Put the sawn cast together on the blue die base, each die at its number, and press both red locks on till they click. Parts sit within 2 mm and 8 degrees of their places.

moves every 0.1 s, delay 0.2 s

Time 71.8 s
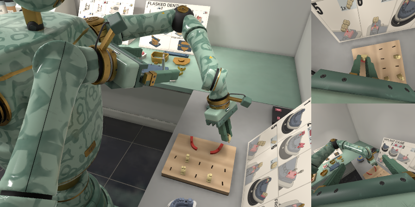C535 R499567377571530564565507425110e447590283 L559650412536592485426518436015e518574487

L508495538517527487500
L508496539520527491500
L507497539522527493500e487493520
L507497538522527494500
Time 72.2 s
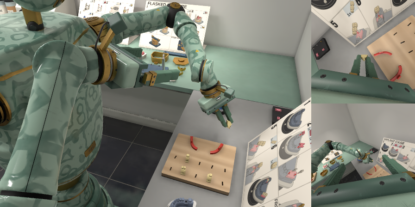C535 R499567377571530564565507425110e447590283 L562648428549586485414545476015e512574500

L506496538522528496500
L506496539522528498500e484505522
L506496539521528502500e485506519
L505498539520527506500
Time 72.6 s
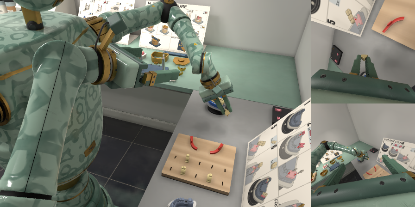C535 R498567377571530564565507425110e447590283 L565647444550586492417550526015e506573509

L504497538518527511500
L502499538516528515500
L503499538512528518500
L503501539509528519500
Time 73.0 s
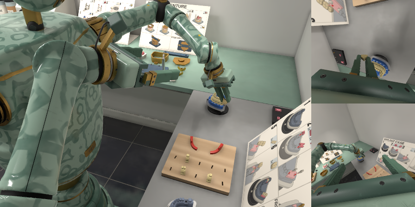C535 R498567377571530564565507425110e447590283 L567646462534594499435524572015e501573514

L503503540506527519500
L502506540503526517500
L503510534501522511500
L503514526500517506500
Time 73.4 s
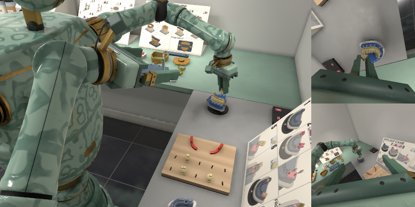C535 R498567377571530564565507425110e447590283 L567647477510600499459505591015e502574513

L502514515500509502500
L501513507501503500500
L500509502
L499505501
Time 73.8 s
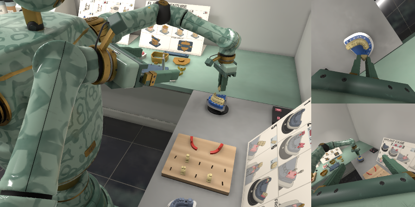C535 R499567377571530564565507425110e447590283 L568652486501600498478503598015e503577512

hold
hold
hold
hold
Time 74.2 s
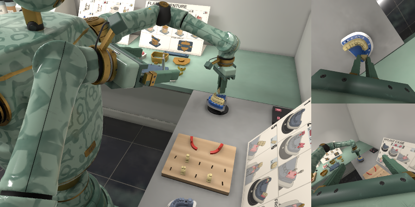C535 R499567377571530564565507425110e447590283 L568654486501600499478502598015e503578512

L498501499
L496502498500500501500
L495503498501500501500
L495503498
L495503499
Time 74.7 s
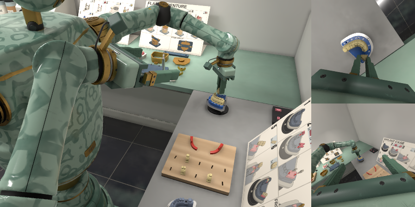C535 R499567377571530564565507425110e447590283 L567655486500600499478501598015e503578512

L496503500
L497503500
L498502499
L499502499
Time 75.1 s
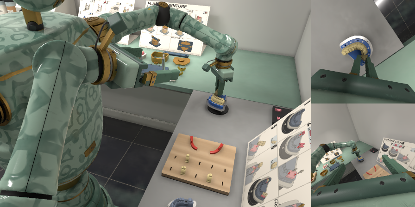C535 R498567377571530564565507425110e447590283 L566657486500600499478501598015e503578513

hold
L499501500
L499502500
L499503500
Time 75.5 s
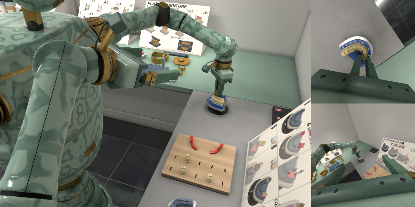C535 R499567377571530564565507425110e447590283 L565657486500600499478501598015e503578513

L500503500
L500504500
L500504500e502498498
L500504500
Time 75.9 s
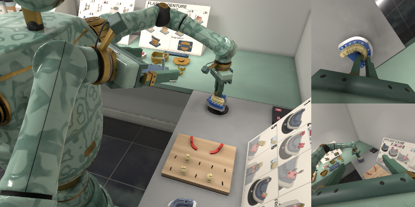C535 R499567377571530564565507425110e447590283 L565659486500600499478501598015e503579513

hold
hold
hold
L500501500500500500515
L500501500500500500507
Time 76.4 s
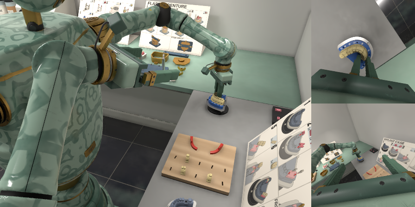C535 R498567377571530564565507425110e447590283 L565660486500600500478500598015e503578512

hold
hold
L499495499
L498488499
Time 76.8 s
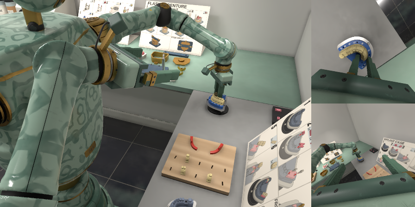C535 R499567377571530564565507425110e447590283 L566660486500600500478500598022e504578512

L497481495500498500500
L494476489500493499500
L490475479500486494500
L486478469500479488500
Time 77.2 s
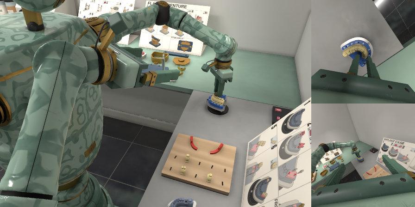C535 R499567377571530564565507425110e447590283 L564653483501600500474501597022e502576514

L485484462498474483504
L485491461495472480500
L485495460490472480500
L485497461486472481500e499500501
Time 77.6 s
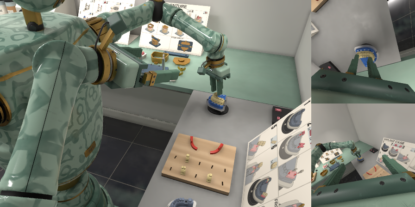C535 R498567377571530564565507425110e447590283 L559646469524597502444512582026e497575518

L484499461483471485500
L483500460481470490500
L482501460479470496504
L482501461478471501500
